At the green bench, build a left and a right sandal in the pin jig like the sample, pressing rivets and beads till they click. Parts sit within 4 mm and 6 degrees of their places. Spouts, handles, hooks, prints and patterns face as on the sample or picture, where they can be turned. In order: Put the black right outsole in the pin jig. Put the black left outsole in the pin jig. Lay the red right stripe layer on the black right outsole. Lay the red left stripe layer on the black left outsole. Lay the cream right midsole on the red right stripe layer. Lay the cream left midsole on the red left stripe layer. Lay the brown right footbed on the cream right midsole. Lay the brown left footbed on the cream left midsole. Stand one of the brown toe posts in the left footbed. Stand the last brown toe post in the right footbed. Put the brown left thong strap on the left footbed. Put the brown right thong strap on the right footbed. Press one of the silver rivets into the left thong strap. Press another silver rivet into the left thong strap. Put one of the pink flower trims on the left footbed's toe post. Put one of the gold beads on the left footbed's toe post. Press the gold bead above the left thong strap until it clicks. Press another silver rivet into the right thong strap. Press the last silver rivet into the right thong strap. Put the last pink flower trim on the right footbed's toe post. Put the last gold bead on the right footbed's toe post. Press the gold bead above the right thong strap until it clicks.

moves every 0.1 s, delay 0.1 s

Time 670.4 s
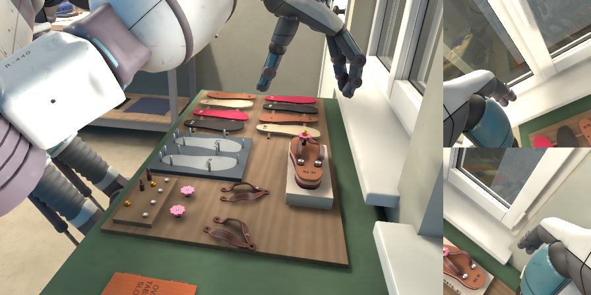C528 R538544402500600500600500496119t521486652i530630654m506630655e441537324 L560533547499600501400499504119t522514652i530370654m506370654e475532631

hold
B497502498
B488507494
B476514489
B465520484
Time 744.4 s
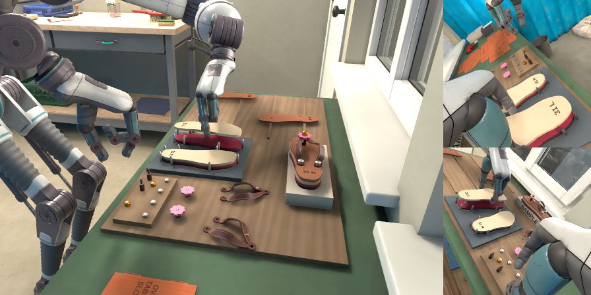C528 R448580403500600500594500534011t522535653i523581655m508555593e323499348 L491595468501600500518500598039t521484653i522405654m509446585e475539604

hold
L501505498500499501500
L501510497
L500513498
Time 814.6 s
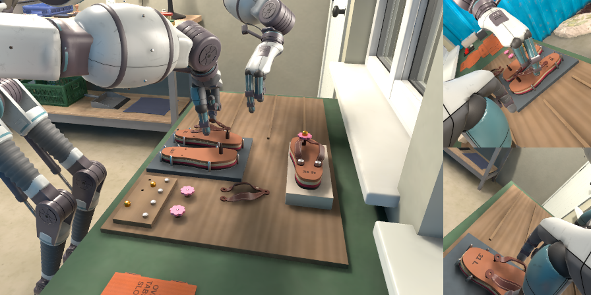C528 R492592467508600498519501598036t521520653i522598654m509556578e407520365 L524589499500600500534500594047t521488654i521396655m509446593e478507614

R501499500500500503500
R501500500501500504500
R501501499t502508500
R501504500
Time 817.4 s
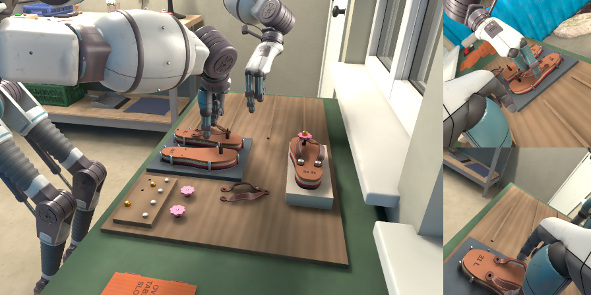C528 R492595467493600499521502598036t521520653i522598654m509556578e412522369 L524589499500600500534500594047t521488654i521396655m509446593e478507614

Rt501506499i500494500
Rt500502500i500498500
Rt500499500i500501500
hold
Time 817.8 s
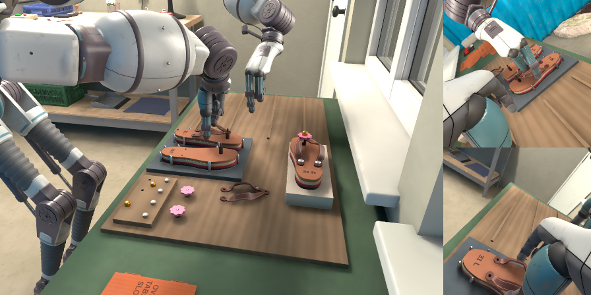C528 R492595467494600499521502598037t521519653i521599654m509556578e412522369 L524589499500600500534500594047t521488654i521396655m509446593e478507614

Rt500499500i500501500
Rt500499500i500501500
R500500500500501500500t500497500i500503500
Rt500494500i500504500m500499504
Rm500500507
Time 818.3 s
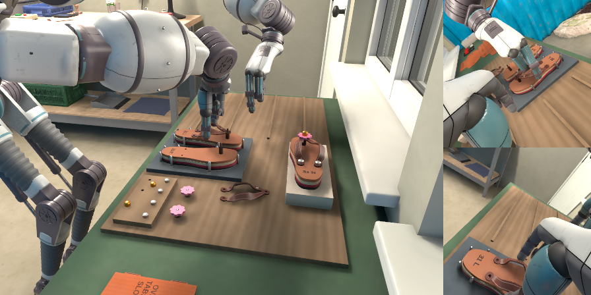C528 R492595467493600499521502598041t521517654i521602654m509556579e412522369 L524589499500600500534500594047t521488654i521396655m509446593e478507614

Rt500497500i500501500m500500507
Rm500500508
Rm500500506
Rm500499506
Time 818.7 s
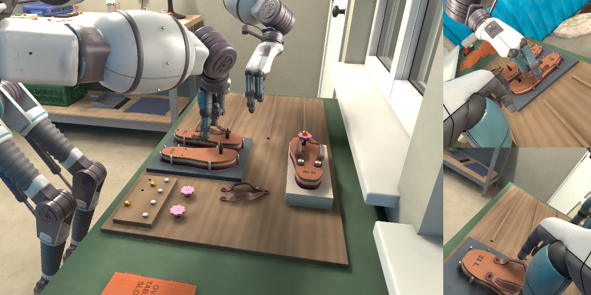C528 R492595467493600499522502598046t521513654i521604654m509555588e412522369 L524589499500600500534500594047t521488654i521396655m509446593e478507614

hold
hold
R500494499e500494499
R501487496500499500500e500490498
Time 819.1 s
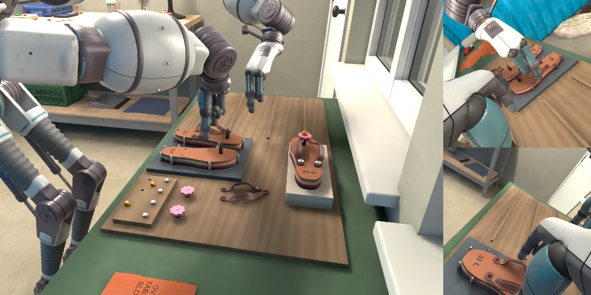C528 R492595467493600499522502598046t521513654i521604654m509554593e412521368 L524589499500600500534500594047t521488654i521396655m509446593e478507614

R505481486501498500500
R509482475501497499500t500501500i500498500
R513486463500496499500t500503500i500496500m500500499
R516493455500495499500t500501500i500499500m499500500
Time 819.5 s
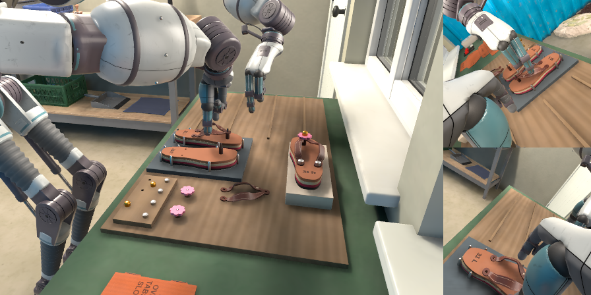C528 R495588460495600500518501598045t521513654i521603654m509554593e409518366 L524589499500600500534500594047t521488654i521396655m509446593e478507614

R517497452500495499500
R517500451500495499500m500500501
R517500452500495498500
R517500452500494498500
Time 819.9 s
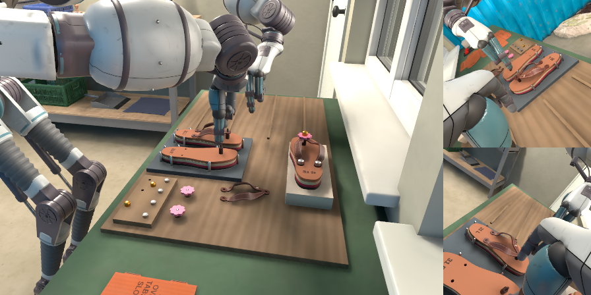C528 R502587443496600500512501599043t521514654i521602654m508554593e407519365 L524589499500600500534500594047t521488654i521396655m509446593e478507614

R517500452499494498500
R517502453499495499500
R516507457499496499500
R514512463499496499500e509501506
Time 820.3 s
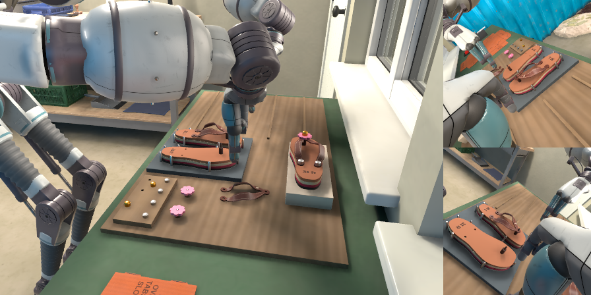C528 R509587423499600500504500600043t521514654i521602654m509554593e408520366 L524589499500600500534500594047t521488654i521396655m509446593e478507614

R510518473499497499500
R507522482499498499500
R503522491
R501517497
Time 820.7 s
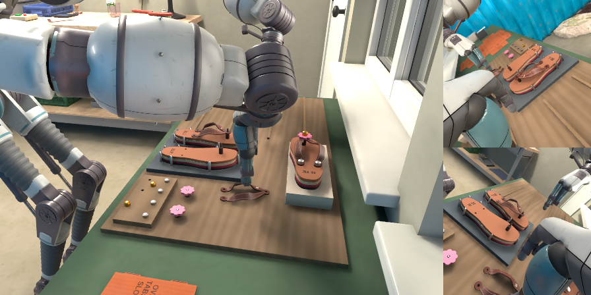C528 R514594411500600500499500600044t521514654i521602654m509554593e411522368 L524589499500600500534500594047t521488654i521396655m509446593e478507614

R501509500
hold
hold
hold
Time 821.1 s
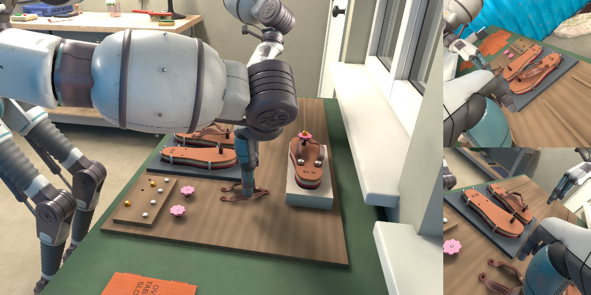C528 R514599410500600499499501600043t521514654i521602654m509554593e412524369 L524589499500600500534500594047t521488654i521396655m509446593e478507614

R498504500500501500500
R496509500500503500500
R497513500
R499514500
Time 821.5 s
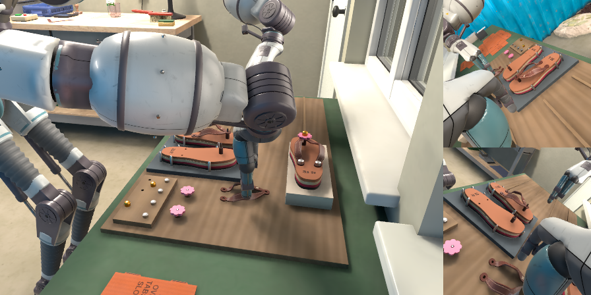C528 R513600410500600499501501600043t521514654i521602654m509554593e411524369 L524589499500600500534500594047t521488654i521396655m509446593e478507614

R500513500
R500511500
R500507500
hold
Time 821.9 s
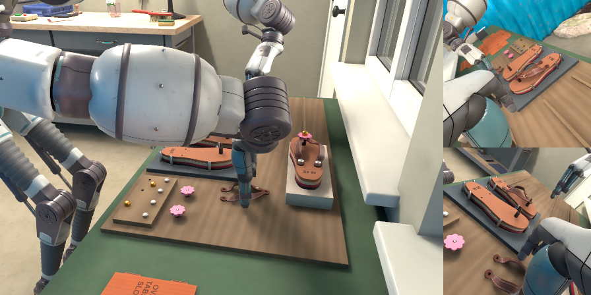C528 R513606410500600499502501600043t521514654i521602654m509554593e411527369 L524589499500600500534500594047t521488654i521396655m509446593e478507614

hold
Rt500501500i500498501
Rt500504500i500495500
hold
Rt500504500i500495500
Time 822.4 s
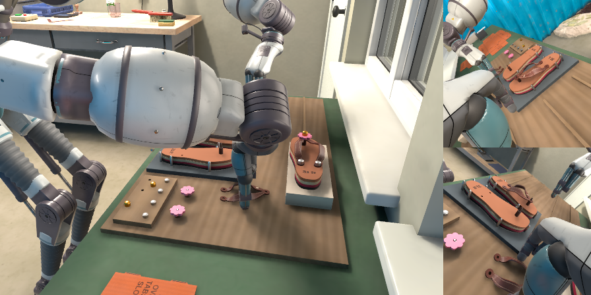C528 R513606410500600500502500600042t521515654i521600655m509554593e411527369 L524589499500600500534500594047t521488654i521396655m509446593e478507614

Rt500504500
Rt500501500i501497500m500500499
Rt500504499i501494499m500500497
Rt501507499i502491499m500499496
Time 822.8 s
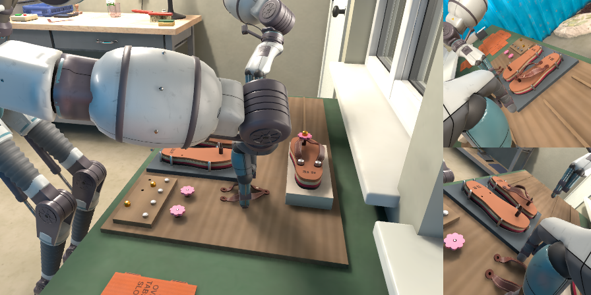C528 R513606410500600500502500600038t521518654i521599655m509554593e411527369 L524589499500600500534500594047t521488654i521396655m509446593e478507614

Ri501492499m500500496
Rt501509499i501491499m500500496
Rm500500496
Rm500500496
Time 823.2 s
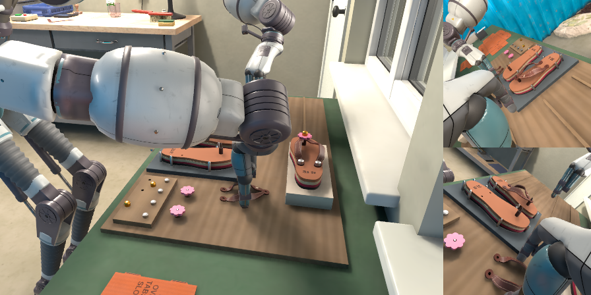C528 R513606410500600500502500600036t522518653i521597654m509554587e411527369 L524589499500600500534500594047t521488654i521396655m509446593e478507614

Rm500500496
R500499499
R500494499m500500496
R500487500
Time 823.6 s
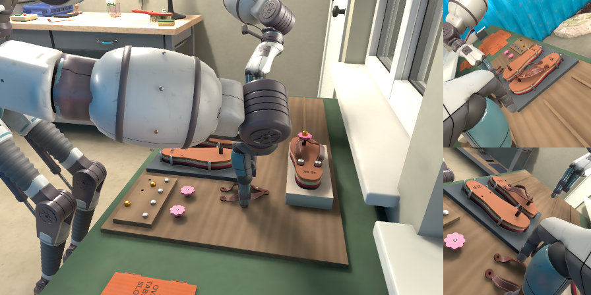C528 R513606409500600499502501600036t522518653i521597654m509554583e410527369 L524589499500600500534500594047t521488654i521396655m509446593e478507614

R499477502500501500500
R497470505m500501498
R491464511500502498500
R483465520499503496500
